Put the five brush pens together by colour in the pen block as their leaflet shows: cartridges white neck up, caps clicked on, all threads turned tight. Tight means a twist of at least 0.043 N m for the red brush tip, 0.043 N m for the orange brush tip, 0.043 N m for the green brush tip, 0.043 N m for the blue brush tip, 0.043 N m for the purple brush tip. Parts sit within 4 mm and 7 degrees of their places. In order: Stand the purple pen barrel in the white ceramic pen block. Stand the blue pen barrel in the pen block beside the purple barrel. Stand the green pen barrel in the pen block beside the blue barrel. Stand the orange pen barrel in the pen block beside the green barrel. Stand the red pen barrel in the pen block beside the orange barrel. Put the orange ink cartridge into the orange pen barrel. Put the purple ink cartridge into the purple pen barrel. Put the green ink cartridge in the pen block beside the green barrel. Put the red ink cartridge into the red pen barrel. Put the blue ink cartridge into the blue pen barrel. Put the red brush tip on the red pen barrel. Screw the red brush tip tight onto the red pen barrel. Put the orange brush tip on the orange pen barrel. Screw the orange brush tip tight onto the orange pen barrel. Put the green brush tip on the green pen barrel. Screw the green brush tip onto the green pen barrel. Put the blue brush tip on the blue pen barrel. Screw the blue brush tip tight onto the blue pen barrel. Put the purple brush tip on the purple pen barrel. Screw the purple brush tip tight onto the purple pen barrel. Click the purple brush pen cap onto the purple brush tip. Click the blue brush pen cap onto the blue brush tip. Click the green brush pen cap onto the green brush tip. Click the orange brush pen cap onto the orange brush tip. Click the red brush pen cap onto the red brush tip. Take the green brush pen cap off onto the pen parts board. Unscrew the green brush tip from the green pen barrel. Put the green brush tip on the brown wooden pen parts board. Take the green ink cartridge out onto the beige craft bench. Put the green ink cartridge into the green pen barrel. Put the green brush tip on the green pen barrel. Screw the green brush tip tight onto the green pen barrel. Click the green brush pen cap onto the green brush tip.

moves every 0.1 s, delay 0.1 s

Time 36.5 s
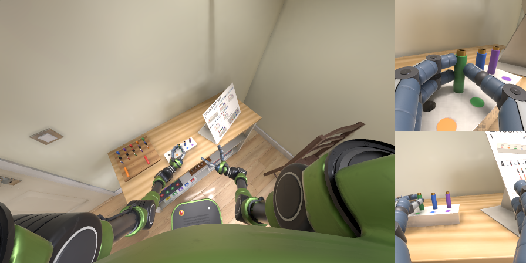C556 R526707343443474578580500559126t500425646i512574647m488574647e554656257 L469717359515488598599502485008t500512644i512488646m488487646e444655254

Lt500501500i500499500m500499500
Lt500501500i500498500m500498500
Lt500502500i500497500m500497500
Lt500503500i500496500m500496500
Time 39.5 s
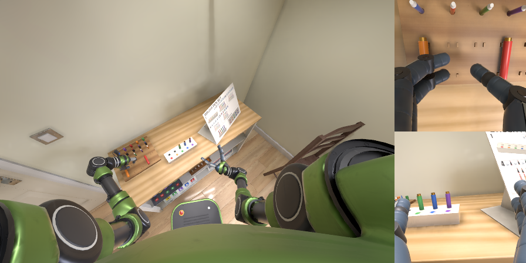C557 R526707343443474578580500559126t500425646i512574647m488574647e555656257 L388713325497598518584493553025t500522645i512479646m488479646e437656246

L476517491489497498500
L489513495494498499500
hold
hold
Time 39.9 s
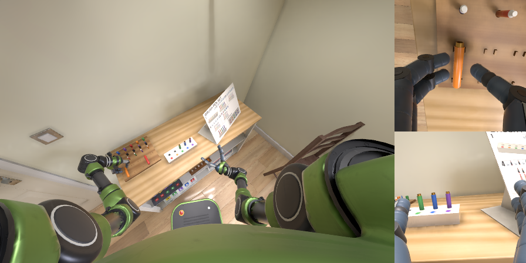C557 R526707342443474578580500559126t500425646i512574647m488574647e555656256 L377719320501600501581498558025t500522645i512479646m488479646e428653253

hold
hold
hold
L501500500
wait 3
L501506500
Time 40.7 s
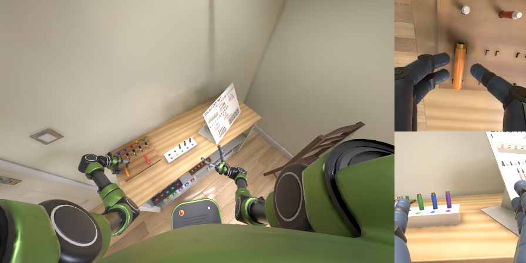C557 R526707342443474578580500559126t500425646i512574647m488574647e555656257 L377719321501600501581499559025t500522645i512479646m488479646e427653254

L501513500
L501516500
L500515500
L501512499
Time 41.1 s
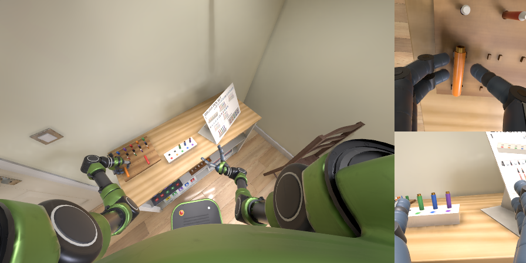C557 R526707343443474578580500559126t500425646i512574647m488574647e555656257 L377724321501600501581499559025t500522645i512479646m488479646e427653254

L501509499t500497500i500503500m500504500
L501505499i500504500
Lt500497500i500504500m500504500
Lt500497500i500504500m500504500
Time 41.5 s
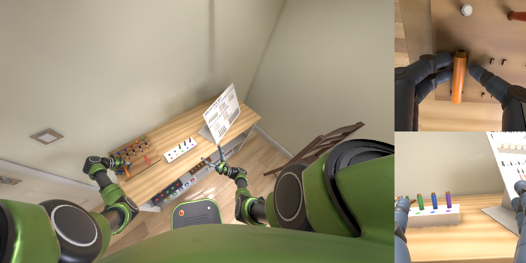C557 R526707343443474578580500559126t500425646i512574647m488574647e555656257 L377727321501600501581499559020t500519645i512481646m488482646e426653255

Lt500497500i500504500m500504500
Lt500497501i500504501m500504501
Lt500497501i500499501m500504501
Lt500496500i500499500m500505500
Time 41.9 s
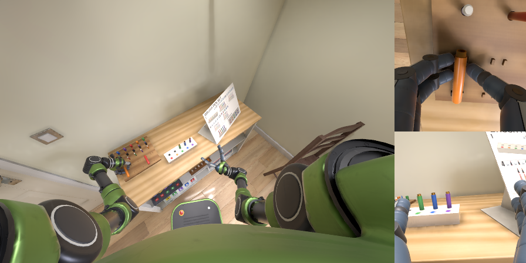C556 R526707343443474578580500559126t500425646i512574647m488574647e555656257 L377727321500600501581499559014t500516645i512484647m488485647e426653255

Lt500495500m500501500
Lt500495498i500506498m500506498
Lt500490495i500511497m500510496
Lt500485492i500514495m500515494
L501500499t500486493
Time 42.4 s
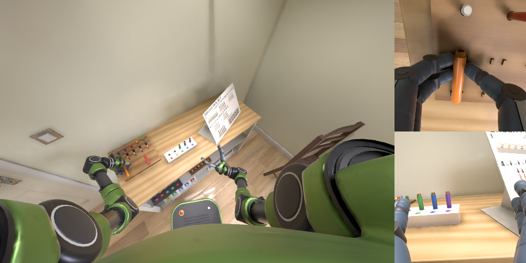C556 R526707343443474578580500559126t500425646i512574647m488574647e555656257 L377727321500600501581499559011t500513645i512485646m488485647e426653255

L501494499t500487494i500512496
L502486500t500488495
L507477502501501500500
L515472504503502501500
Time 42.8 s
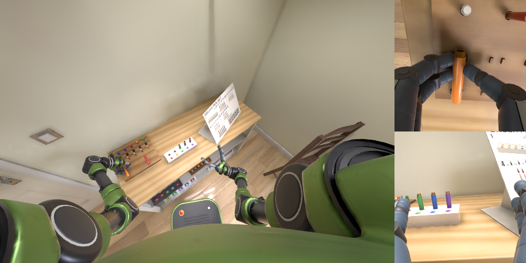C557 R526707343443474578580500559126t500425646i512574647m488574647e555656257 L377725321501600501581499559009t500511644i512485646m488486647e427653254

L528473508509504501500
L539477512515507502500
L548482515521511502500
L553485517526513503500
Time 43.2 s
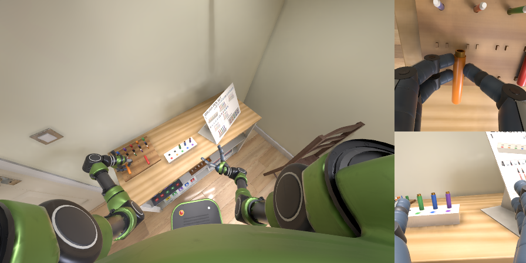C557 R526707342443474578580500559126t500425646i512574647m488574647e555656256 L386716324499599510584495554009t500512644i512485646m488486646e434655249

L553488516529515503500
L550490516531515503500
L547492515532516503500
L545493514532516503500
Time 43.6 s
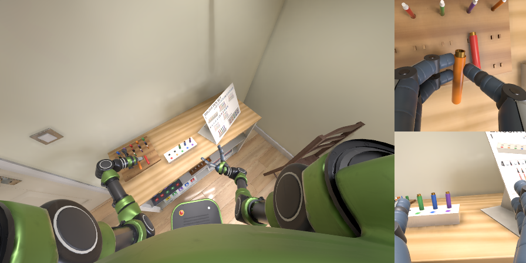C557 R526707343443474578580500559126t500425646i512574647m488574647e555656257 L402711330500592538591485538009t500512644i512485646m488486646e446656237

L544494514532516503500
L544495514532516503500
L543496514533516503500
L544496515533516504500
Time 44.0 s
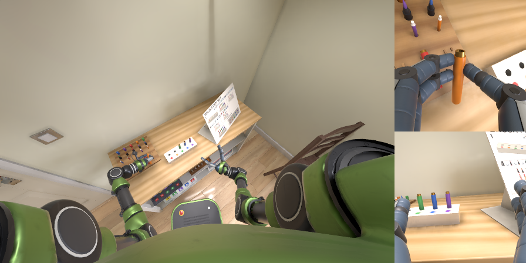C556 R526707343443474578580500559126t500425646i512574647m488574647e555656257 L421708338509567574597479508009t500512644i512485646m488486646e452655230

L545495516532516504500
L547495517532516504500
L549496518530515503500
L550497518528514503500t500489495i500513495m500515494
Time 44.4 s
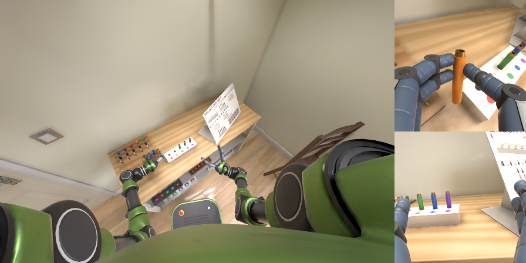C556 R526707343443474578580500559126t500425646i512574647m488574647e555656257 L438706344523534591597486480009t500512644i512485646m488486646e450656230

L546498517523512502500
L540501515518510502500
L528507510512507501500
L517511506508504501500
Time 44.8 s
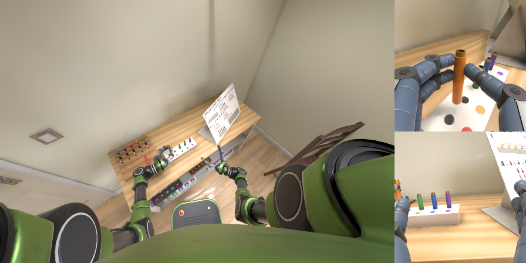C557 R526707343443474578580500559126t500425646i512574647m488574647e555656257 L455705351537506593593497463009t500512644i512486646m488487646e445656237

L507509502
hold
hold
hold
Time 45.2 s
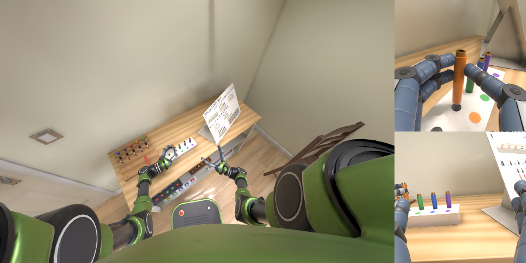C557 R526707342443474578580500559126t500425646i512574647m488574647e555656256 L460708352540499592592501460009t500512644i512486646m488487646e443656243

hold
hold
L500503499
L500507499
L500507499
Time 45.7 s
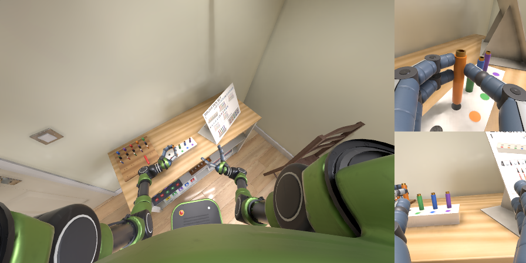C557 R526707343443474578580500559126t500425646i512574647m488574647e555656257 L459709352540500592592501460009t500512644i512486646m488487646e443656243

L500505499
L500503499
L500503499
L500503499
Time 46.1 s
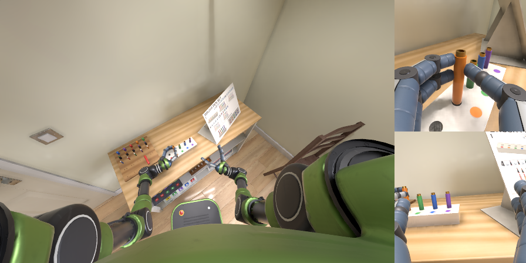C557 R526707343443474578580500559126t500425646i512574647m488574647e555656257 L459711352540500592592501460009t500512644i512486646m488487646e443656245

L500503499
L500502499
hold
hold
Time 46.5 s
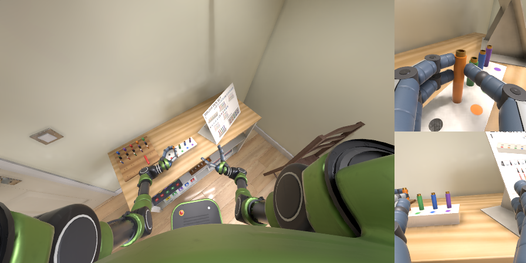C557 R526707343443474578580500559126t500425646i512574647m488574647e555656257 L459712352540500592592501460009t500512644i512486646m488487646e442656246

hold
L500502499501501500500
L500505498502501500500
L500509498502500500500
L500511498502500500500
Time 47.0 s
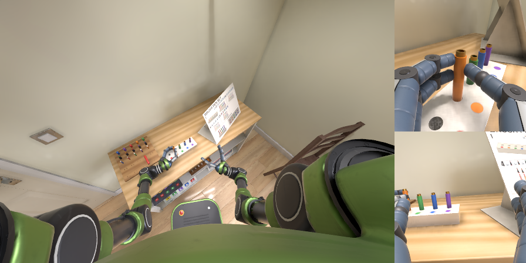C557 R526707343443474578580500559126t500425646i512574647m488574647e555656257 L459713352541498591591501459009t500512644i512486646m488487646e442656247

L500511499
L500509499
L500506499
L500504499t500492497i500510496m500510496
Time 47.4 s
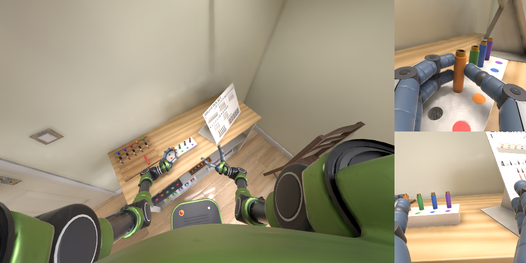C557 R526707343443474578580500559126t500425646i512574647m488574647e555656257 L459717352540497591591502460009t500513644i512486646m488487646e440655252

Lt500497499i500503499m500504499
Lt500501500i500499500m500499500
Lt500502500i500498500m500498500
Lt500503500i500497500m500497500
Lt500504500i500496500m500496500
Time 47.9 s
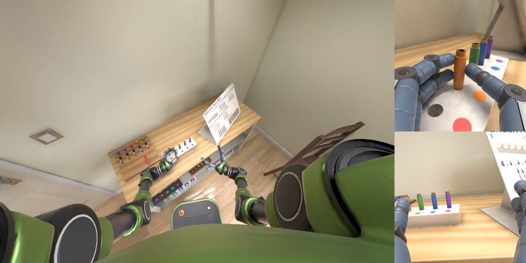C557 R526707343443474578580500559126t500425646i512574647m488574647e555656257 L459718352540497591591502460013t500515645i512485647m488485647e439655253

Lt500503500
Lt500503500m500497500
L500498499t500503501i500498500m500497500
L500490499t500503501i500498500
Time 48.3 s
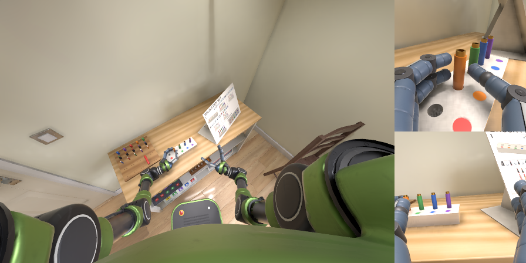C557 R526707343443474578580500559126t500425646i512574647m488574647e555656257 L459718352541497591591502460021t500519645i512481647m488481647e439655253

L499481499
L494474498498499500500t500502500
L488472497495497499500
L479478495489494498500
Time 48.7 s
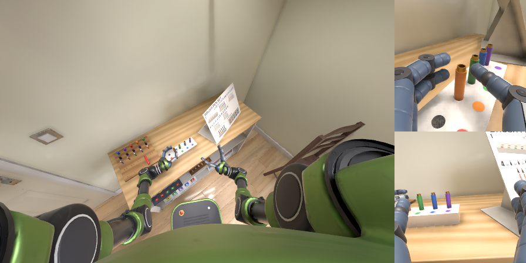C557 R526707342443474578580500559126t500425646i512574647m488574647e555656257 L458711352540499592592501460025t500522645i512479647m488479647e442656247

L472485493483491498500
L468493492477488497500
L466497493473486496500
L467499493470485496500
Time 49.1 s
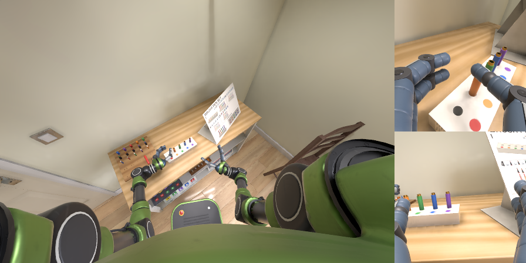C557 R526707343443474578580500559126t500425646i512574647m488574647e555656257 L448707350530520593595491472026t500522645i512479647m488479647e446656235

L468500494469484496500
L470501494468483496500
L471501495468483496500
L472502495468484496500
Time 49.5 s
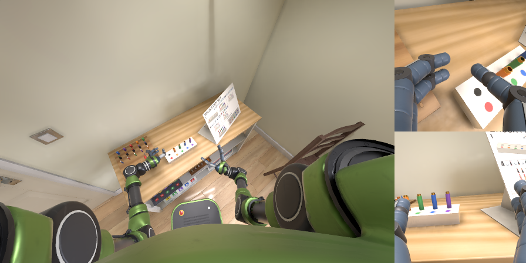C556 R526707343443474578580500559126t500425646i512574647m488574647e555656257 L436708348514554583598480497026t500522645i512479647m488479647e449656230

L472502496468484496500
L471503496468484496500
L470503496468484496500
L469505496467484496500
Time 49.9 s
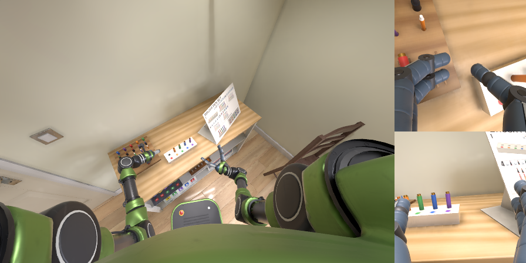C556 R526707343443474578580500559126t500425646i512574647m488574647e555656257 L425710346503582557595479525026t500522645i512479647m488479647e447656233

L468506496468484496500
L467508495469485497500
L468510495472486497500
L475515496477488498500
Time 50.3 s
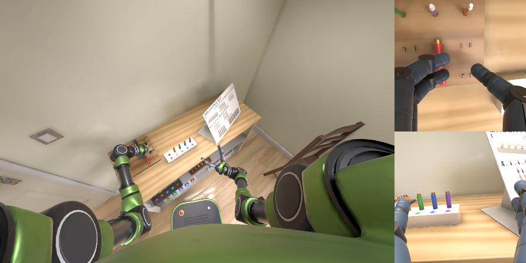C557 R526707343443474578580500559126t500425646i512574647m488574647e555656257 L413713344500598521587490549026t500522645i512479647m488479647e440656246

L484518498483491498500
L492514498490495499500
hold
hold
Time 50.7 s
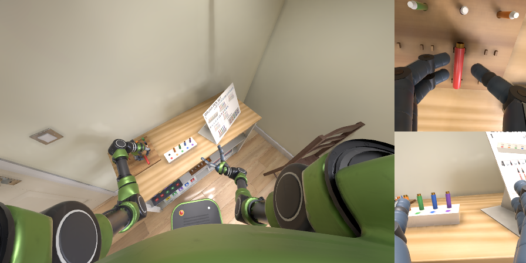C557 R526707342443474578580500559126t500425646i512574647m488574647e555656256 L407719343501600501581499559026t500522645i512479647m488479647e435654256

hold
L501507499
L500514499
L500518499
